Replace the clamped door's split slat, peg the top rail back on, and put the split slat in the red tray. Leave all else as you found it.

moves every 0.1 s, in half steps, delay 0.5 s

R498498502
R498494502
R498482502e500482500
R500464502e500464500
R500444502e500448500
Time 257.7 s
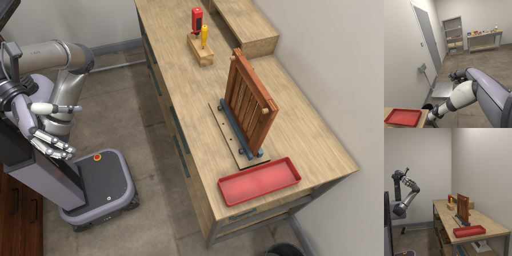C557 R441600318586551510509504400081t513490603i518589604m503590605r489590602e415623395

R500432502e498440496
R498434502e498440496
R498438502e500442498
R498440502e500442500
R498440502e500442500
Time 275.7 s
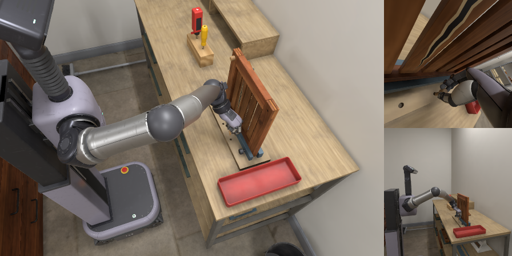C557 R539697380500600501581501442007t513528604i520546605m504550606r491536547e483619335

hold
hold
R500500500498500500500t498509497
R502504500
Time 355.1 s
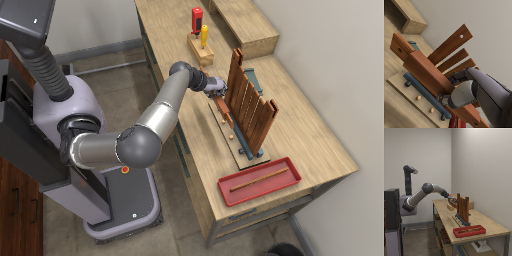C557 R521660394518598506593480531017t512524604i520553606m505554605r492535548e471608312

R590450496499500486500
R579482504498500489500
R557504511
R539512509497500495500
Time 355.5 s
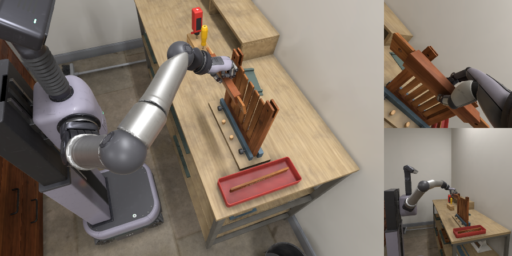C557 R527635391530595510590468530017t512524604i520553606m505554605r492535547e466605308

R523512508
R513508506t503514496r500501500
R505504505
hold
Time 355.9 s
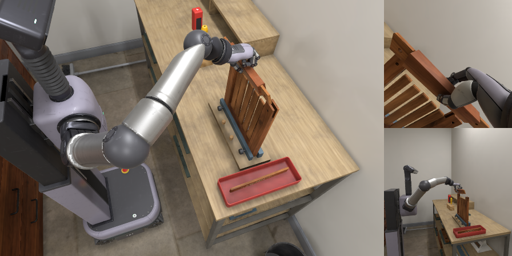C557 R541624389538592510587461530017t512524604i520553606m505554605r492536547e468605312

hold
hold
hold
hold
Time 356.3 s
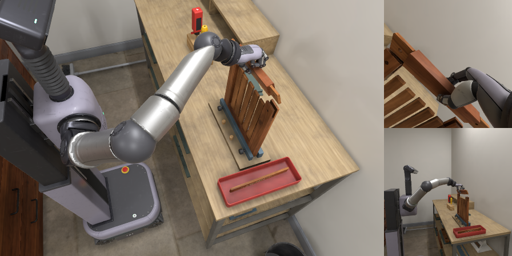C557 R547626390539592509586460531017t512524604i520553606m505554605r492536547e470606315

hold
hold
R497496504
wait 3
R498506502504500499500
R498512502509498498500
R498514502508498500500
R496510501506496499500
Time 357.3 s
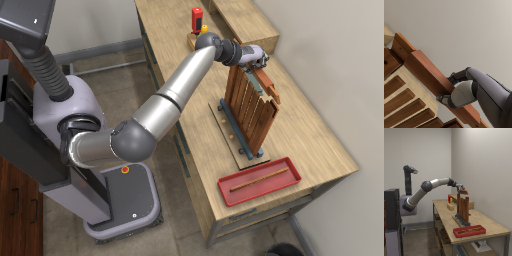C557 R547627390539591509586460531017t513523604i520553606m505554605r492536547e470606315

R493506505
R493504507502498500500i498491497m500495499
R495504505504500501500
R495504503506500503500
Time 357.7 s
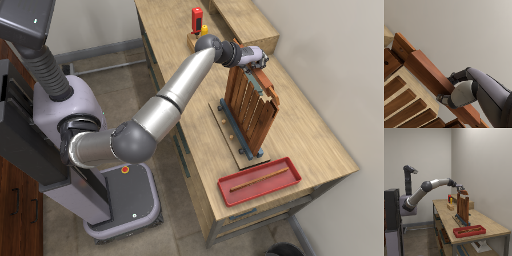C557 R547628391540591512586458530017t513523604i520553606m505554605r492536547e470606314

R498504502505500507500
R498504502504502511500
R504502503498502522500
R507500503490502533500
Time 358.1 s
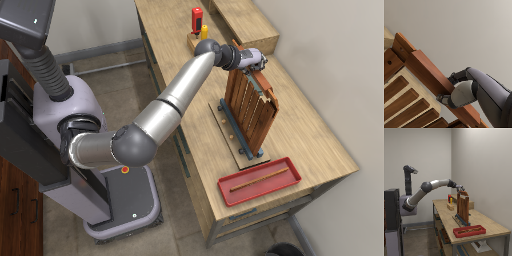C557 R547629391540591514585458530017t513523604i520553606m506554605r492536547e470607313

R511498504484502542500
R511500506483500546500
R509500506486500544500
R509504506487498538500
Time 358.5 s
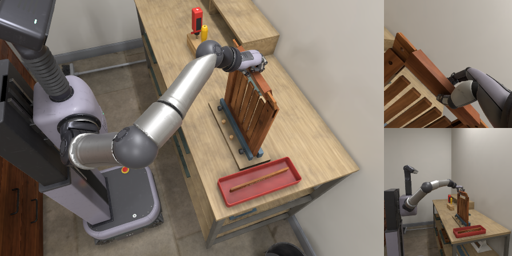C557 R547630391536592516587461529017t513524604i520553606m506554606r492536547e471608313

R505502505491498527500
hold
hold
hold
